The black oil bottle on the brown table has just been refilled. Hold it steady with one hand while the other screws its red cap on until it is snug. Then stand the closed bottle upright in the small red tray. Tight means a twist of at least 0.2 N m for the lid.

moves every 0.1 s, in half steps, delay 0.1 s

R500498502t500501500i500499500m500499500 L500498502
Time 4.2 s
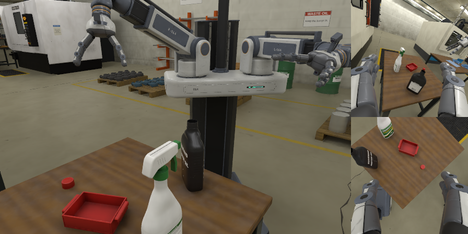C521 R442520444500590457402492483126t500425646i512574647m488574647e459476486 L586522411413508452452472583126t500575645i512426647m488426647e633517464

R498500500t500509500i500491500m500491500 L498500502
R495504495500504498500t500512500i500488500m500488500 L496506499
R486518486503510496500t500511500i500489500m500489500 L486520498498504498500
R473534476504516497500t500508499i500490499m500490499 L472534496497506496500
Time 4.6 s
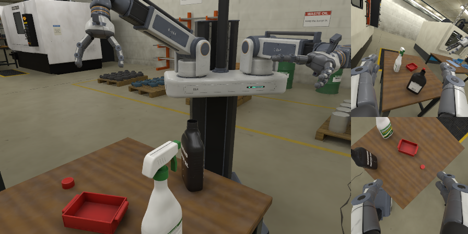C521 R441522443500590457401493485111t500435646i512563647m488563647e458476486 L585523411413508452452472583126t500575645i512426647m488426647e632518464

R458552466507522495500t500506500i500489500m500489500 L458554496493508491500
R449568459509528493500t500506500i500489500m500489500 L446570499493510489500
R448580455509532493500t500506500i500495500m500495500 L439582502493512489500
R452586455509532493500t500507500i500496500m500496500 L435586505491514489500
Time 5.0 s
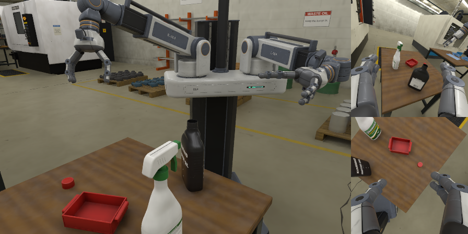C521 R430537434497593464400499505089t500444646i512550647m488550647e449487473 L573539410410512459457480588126t500575645i512426647m488426647e625529460

R455590458509530495500t500499500i500499500m500499500 L434586511491516489500
R457592460508528497500t500504501i500493500m500493500 L435586516491514489500
R461594462508528497500t500502500i500499500m500499500 L437586520491514489500
R464596465508528499500i500499500m500499500 L438586526491516489500
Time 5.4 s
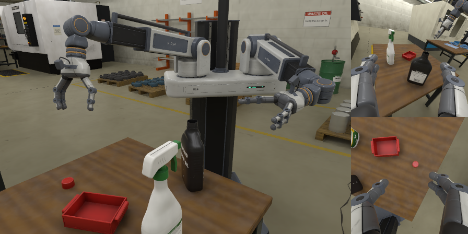C521 R421558425494596471404502527081t500448646i512546647m488546647e442502461 L559559414407517468466489593126t500575645i512426647m488426647e615542457

R468598467508526501500t500510499i500494500m500494500 L439584530491516489500
R474600470508524501500t500502500i500501500m500501500 L443582533491514489500
R477600473506524501500 L451572532493514491500
R481602475506522501500t500497500 L462558529495512491500
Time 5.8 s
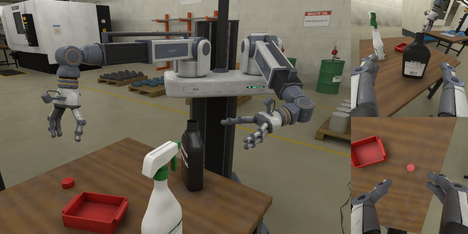C521 R415580418489597479410500544077t500452646i512546647m488546647e438519450 L546576420405522477476497597126t500575645i512426647m488426647e606554457

R484592482506520501500 L475538521495508493500
R488578484504516503500 L488520513
R493554491502510502500 L495508507
R499528496502506500500 L499500504500502500500
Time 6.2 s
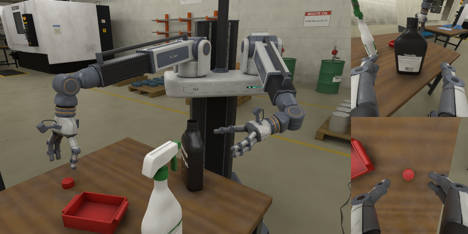C521 R412598414486598483416498554080t500451646i512548647m488548647e436534444 L543583423405524480480500598126t500575645i512426647m488426647e603558458

R500510500
hold
hold
hold
hold
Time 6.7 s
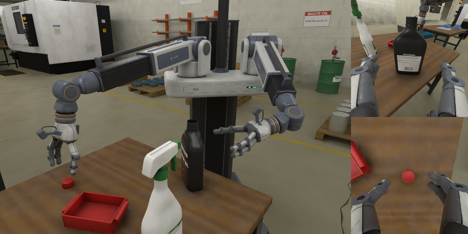C521 R412600414486598484417497555080t500451646i512548647m488548647e436535443 L543583423405524481481500598126t500575645i512426647m488426647e603558458

hold
R502494502 L502494502
hold
R502494502
L502498500
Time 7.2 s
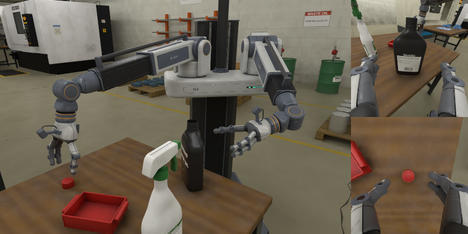C521 R412600414486598484417497555080t500451646i512548647m488548647e436535444 L543582424405524481481500598126t500575645i512426647m488426647e603557458

hold
R502498500t500505500i500496500m500496500
R502504500t500506500 L496500501
R504514501i500495500m500495500 L488502498
R504530499i500495500m500495500 L472506496
